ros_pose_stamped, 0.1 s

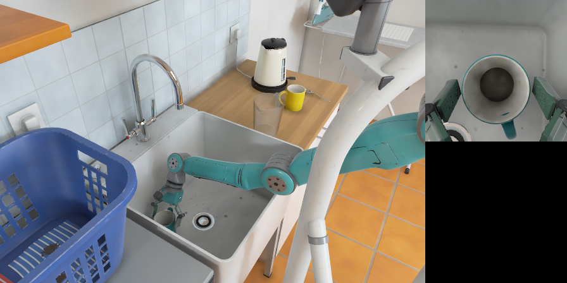R 665 608 77, -42 35 -83, 64 77 0, 96. Camera -142 590 1086, 77 -16 -62, -20 -98 0
pose: {position: {x: 0.6646, y: 0.6079, z: 0.0770}, orientation: {x: -0.326, y: -0.900, z: -0.099, w: 0.270}}
gripper: {position: 0.0960}

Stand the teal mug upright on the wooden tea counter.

pose: {position: {x: 0.6617, y: 0.6104, z: 0.0703}, orientation: {x: -0.329, y: -0.909, z: -0.091, w: 0.241}}
